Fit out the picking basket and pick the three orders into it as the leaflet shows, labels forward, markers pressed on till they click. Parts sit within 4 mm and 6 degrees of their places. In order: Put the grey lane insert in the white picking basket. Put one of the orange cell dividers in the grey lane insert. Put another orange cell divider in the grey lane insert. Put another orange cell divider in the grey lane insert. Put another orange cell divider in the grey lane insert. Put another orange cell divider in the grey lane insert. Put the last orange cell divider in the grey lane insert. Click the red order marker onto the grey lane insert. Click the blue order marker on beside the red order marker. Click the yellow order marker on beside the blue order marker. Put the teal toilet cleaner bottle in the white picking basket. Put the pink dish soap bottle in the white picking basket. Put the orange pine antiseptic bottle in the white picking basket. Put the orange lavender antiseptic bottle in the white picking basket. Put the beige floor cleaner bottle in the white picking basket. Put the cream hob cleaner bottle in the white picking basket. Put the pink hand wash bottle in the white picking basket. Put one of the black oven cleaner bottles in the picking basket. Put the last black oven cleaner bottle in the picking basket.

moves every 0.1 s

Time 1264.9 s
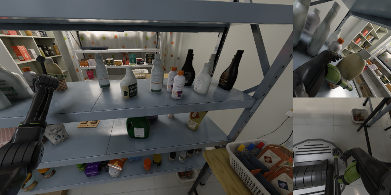C530 R546741242455582464534553578057t515511624i524582625m507582625r490540566l478539560e590626210 L360548396486523596599501514096t515509624i521398625m504397625r487397622l473399604e408576289 E493530

L500499509
L500498502
hold
hold
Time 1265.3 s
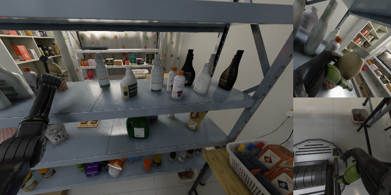C530 R546741242455582464534553578057t515511624i524582625m507582625r490540566l478539560e590626210 L359548399486522596599501514096t515509624i521398625m504397625r487397622l473399604e409573291 E493530

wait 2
L501498498
L501497497
hold
L501498498
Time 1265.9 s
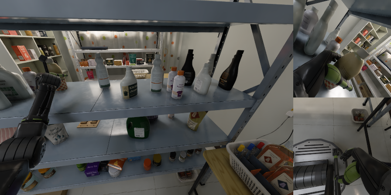C530 R546741242455582464534553578057t515511624i524582625m507582625r490540566l478539560e590626210 L360547398486522596599501514096t515509624i521398625m504397625r487397622l473399604e409573291 E493530

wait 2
Lt500495500i500505500m500506500r500505500l499504502
hold
Lm500506500r500505500l500505502
Li500503499m500506500r500505500l500505502
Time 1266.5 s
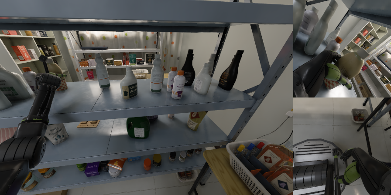C530 R546741242455582464534553578057t515511624i524582625m507582625r490540566l478539560e590626210 L360547398486522596599501514086t515505624i521403626m504403625r487402622l473405607e409573291 E493530

Li500504500m500506501r500505500l500506502
Lt500505499i500505500m500506500r500505500l499506501
Li500506500m500500501r500505500l499504500
Lm500499500r500505500l499500499
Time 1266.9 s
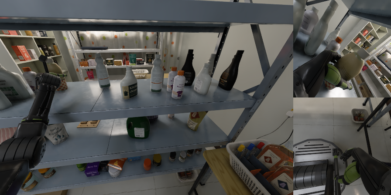C530 R547741242455582464534553578057t515511624i524582625m507582625r490540566l478539560e590626210 L359547398486522596599501514084t515508624i521409625m504407625r487408622l473417611e409573291 E493530

Lt500498500i501500500m500501500r500505500l499496499
Lt500489502i500503501m500503500r500501500l499494498
Lt500479503i500508501m500506500r500503500
Lt501470501i499515500m500509499r500504500l500497499
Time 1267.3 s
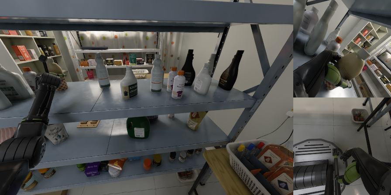C530 R547741242455582464534553578057t515511624i524582625m507582625r490540566l478539560e590626210 L360547398486522596599501514075t515500626i521411626m504409626r487410621l473415610e409573291 E493530

Lt501473500i500515499
Lm500508499r501505500
Lt501474499i500515499l499498499
hold
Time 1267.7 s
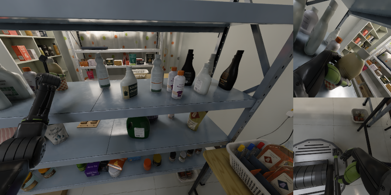C530 R547741242455582464534553578057t515511624i524582625m507582625r490540566l478539560e590626210 L360547398486523596599501514072t515498626i521412626m504410625r488411621l474415610e409573291 E493530

L501497499r500505500
L501493499
L501489500500500499500
L501485499
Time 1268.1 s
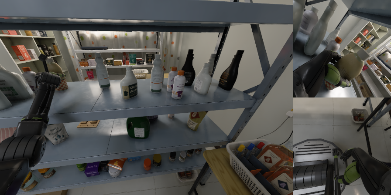C530 R547741242455582464534553578057t515511624i524582625m507582625r490540566l478539560e590626209 L359546398486523596599500514072t514499626i521413625m504410625r487411621l474416611e410572291 E493530

L501484498
L501488497
L502493498
hold
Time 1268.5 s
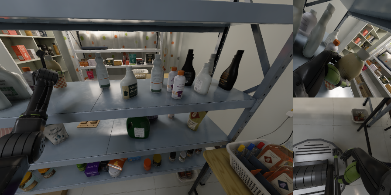C530 R547741242455582464534553578057t515511624i524582625m507582625r490540566l478539560e590626209 L359543398486523596599500514072t514499626i521413625m504410625r487411621l474416611e410569292 E493530

hold
Lt504473500i500513500
hold
L502496497
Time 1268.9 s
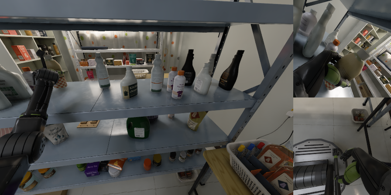C530 R547741242455582464534553578057t515511624i524582625m507582625r490540566l478539560e590626209 L360543398486523596599500514072t514499626i521413626m504410625r487411621l474416611e410569292 E493530

L502496497
hold
hold
R493491507501495501500t500493500i500507500m500507500 L503497484
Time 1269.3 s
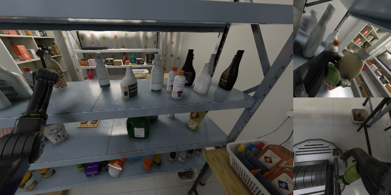C530 R547741242455582464534553578057t515511624i524582625m507582625r490540566l478539560e590626209 L360542398486523596599500514072t515499626i521413626m504410625r487411621l474416611e410569292 E493530

R485482515503490501500i500508500 L505496468e484528484
R479476521504487501500 L506497456e479533477
R474472524505485502500 L507497449e480533475
R473471526505484503500 L508497447e481528474
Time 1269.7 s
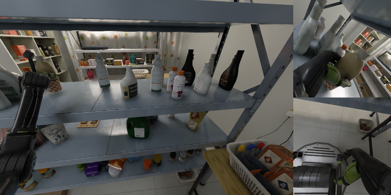C530 R538731250461583461517548586071t515504624i524590625m507589625r490540566l478539560e595625214 L362542381486523596599500515072t515499626i521412626m503410625r487411621l473416611e402583283 E493530

R473470526505484503500 L508497447e482524473
R473469526505484502500 L508497447e483521472
R473470526505484502500 L508497447500500500500e484518472
R473470526504483503500 L508497447e485515472
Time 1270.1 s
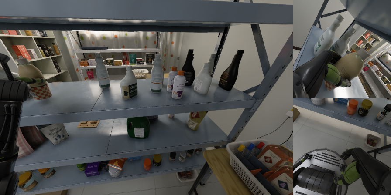C530 R526718262469585459494542591071t515504624i524590625m507589625r490540566l478539560e598626225 L365542358486523596599500514072t515499626i521412626m503410625r487411621l473416611e394593271 E493530

R473469526504483503500 L508497446e486513472
R473469525505484502500 L508497447500500500500e487511472
R473469525505484502500 L508497446e488510471
R474467523505484503500 L507499446500501500500e490511471
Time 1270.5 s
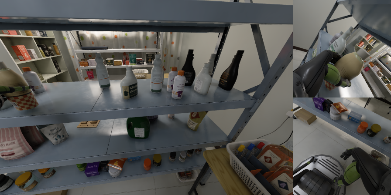C530 R514705273477588458470535589071t515504624i524590625m507589625r490540566l478539560e597628239 L368542335486522596599500514072t515499626i521412626m503410625r487411621l473416611e389598258 E493530

R475465521505483503500 L506502446500502500500e493513470
R478464517505483502500 L503510450500504500500
R479461515505484502500 L500519453500507500500
R480459512504484502500 L497529459499510500500
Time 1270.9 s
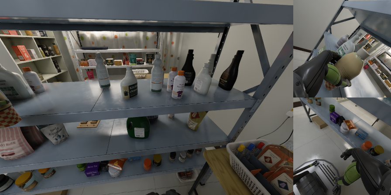C530 R504689281485590460447527580071t515504624i524590625m507589625r490540566l478539560e595627252 L370547314493522597600500508072t515499626i521412626m503410625r487411621l473416610e389608244 E493530

R481456510504484503500 L494535462500512500500
R483454507505484503500 L492539464500513500500
R485453504505484502500 L492539466500513500500
R486452503505483502500 L492538466500513500500
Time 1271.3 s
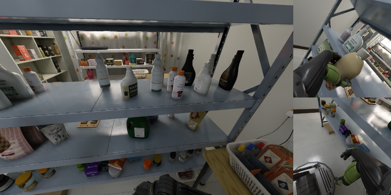C530 R496669285491593464428519566071t515504624i524590625m507589625r490540566l478539560e592625265 L367564298512522597599499488072t515499626i521412626m503410625r487411621l473415610e405625228 E493530

R486452502505483502500 L492538466500513500500
R486452502504484502500 L493538467500514500500
R486451502504484503500 L495539468500515500500
R486451502505484503500 L500538470501516500500
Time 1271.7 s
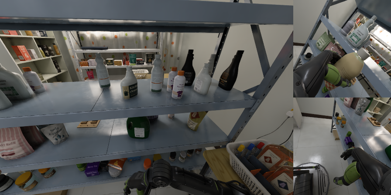C530 R490648286497595470412512547071t515504624i524590625m507589625r490540566l478539560e586621278 L364582284532523592594499467072t515499626i521412626m503410625r487411621l473415610e417631214 E493530

R486451502505484502500 L506535474501517501500
R486451502505483502500 L513529480500518501500
R487452502505483502500 L519523486500519500500
R487452502504484502500 L524518491500519500500
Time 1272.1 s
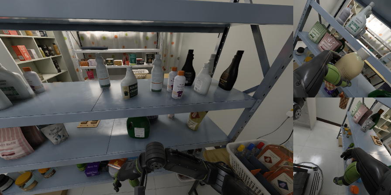C530 R484627287501597478403506524071t515504624i524590625m507589625r490540566l478539560e575613293 L370596274556522580582500443072t515499626i521412626m503410625r487411621l473415610e422632207 E493530

R487451502504484502500 L528514495500519500500
R487451502505484502500 L530511498500519500500
R487451502505484502500e472466526 L532510499500518500500
R487452501505484502500e478457527 L532509500500518500500
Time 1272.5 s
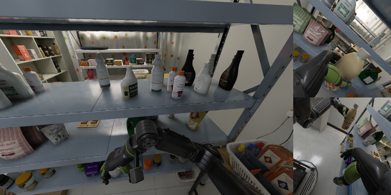C530 R478606288503599485400503499071t515504624i524590625m507589625r490540566l478539560e563600305 L383603272576522561563500422072t515499626i521412626m503410625r487411621l473415610e424632205 E493530

R487451501505484503500e478456523 L533509500500519501500
R487452501505483503500e479455519 L533509500500519501500e500497490
R487451501505483502500e480452515 L533510500500518500500e499495485
R488452501504484502500e479455511 L531510499500518500500e496493482
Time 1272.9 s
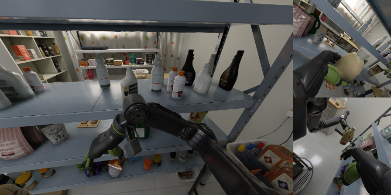C530 R471585289502600494403501474071t515504624i524590625m507589625r490540566l478539560e554579314 L398608271590522538539500408072t515499626i521412626m503410625r487411621l473414610e425631201 E493530

R489455500504485502500e483456507 L530509499500517500500e495494485
R491463500504488502500e486463504 L526507500500514500500t504474500e494494488
R494472500503491502500 L520504500500511500500e493493489
R498485500 L511501499e495495492
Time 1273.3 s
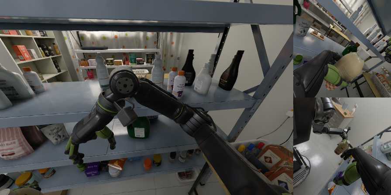C530 R467569290500600500410500456071t515504624i524590625m507589625r490540566l478539560e547564316 L409612271596522517517500401072t515499626i521412626m503410625r487412621l473414610e423629196 E493530

R501495500
R501499499500500500500
R501499499
hold
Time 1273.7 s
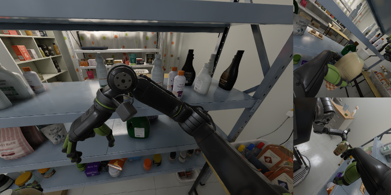C530 R466568290500600500411500455071t515504624i524590625m507589625r490540566l478539560e546563316 L410612271596522516516500401072t516499626i521412626m503410625r487412621l473414610e422628195 E493530

Lt502474500m501507500
R503499499 L501499500
R503499498
L501499500
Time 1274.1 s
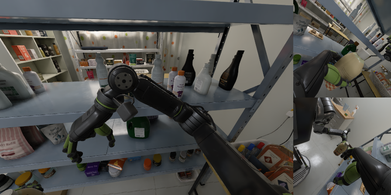C530 R467568290500600500411500455071t515504624i524590625m507589625r490540566l478539560e547563316 L410612271596522516517500401072t515499626i521413626m504410625r487412621l473414610e422628195 E493530

hold
hold
hold
R502499499 B499499497
